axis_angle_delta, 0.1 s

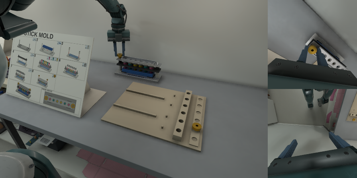R 317 -154 492, 0 0 -100, 0 100 0, 110. L 101 787 113, 0 0 -100, 99 15 0, 29. Base. Camera 246 -42 425, -7 84 -54, 100 8 0

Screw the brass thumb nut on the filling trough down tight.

right position: 0.0 0.0 0.0
left position: -0.1 0.1 -0.1; rotation: 0.00 0.00 1.00 2.0; gripper: 4.4
base: 0.0 0.0 0.0
